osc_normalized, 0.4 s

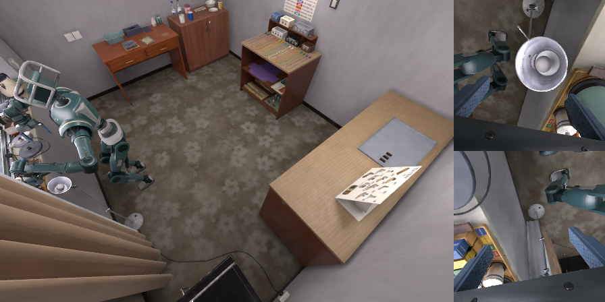R 309 -34 260, 1 24 -97, -100 2 0, 110. L 316 383 261, 1 -23 -97, 100 -1 1, 110. Base. Camera -284 1472 1298, -31 -44 -84, -79 61 -3

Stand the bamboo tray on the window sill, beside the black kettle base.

done
